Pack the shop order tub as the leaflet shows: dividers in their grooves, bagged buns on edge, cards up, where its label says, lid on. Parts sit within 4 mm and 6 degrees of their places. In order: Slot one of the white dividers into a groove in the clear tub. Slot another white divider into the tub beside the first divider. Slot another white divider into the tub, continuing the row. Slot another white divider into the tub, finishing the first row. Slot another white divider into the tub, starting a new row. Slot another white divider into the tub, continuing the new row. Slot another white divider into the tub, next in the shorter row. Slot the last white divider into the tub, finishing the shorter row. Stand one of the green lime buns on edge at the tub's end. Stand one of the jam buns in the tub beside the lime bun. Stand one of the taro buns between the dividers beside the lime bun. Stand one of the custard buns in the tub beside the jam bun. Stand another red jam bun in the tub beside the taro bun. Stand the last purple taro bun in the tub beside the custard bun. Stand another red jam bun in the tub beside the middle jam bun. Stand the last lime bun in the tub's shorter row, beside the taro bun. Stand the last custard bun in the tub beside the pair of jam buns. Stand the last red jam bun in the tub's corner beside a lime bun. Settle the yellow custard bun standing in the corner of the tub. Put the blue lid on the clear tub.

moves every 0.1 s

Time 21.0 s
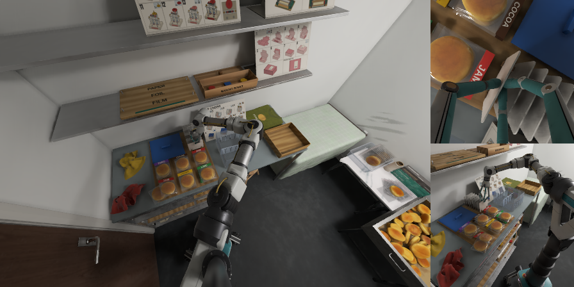C556 R459742415471595489466500594000t500492699i505504699m496504699e549648366 E432556

R501472494503499502500i488492494e511497494
R502477487507496504500t500510496i488491494m511491494
R505481481510493506500
R513479473512488506500
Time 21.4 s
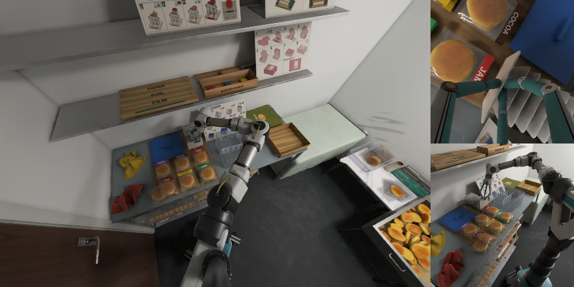C556 R459735411467594496461491592000t500492699i505503699m496503699e555645362 E432556

R523474469513485505500
R533468469510482501500
R540465472507480498500
R543463476504479495500e528489473
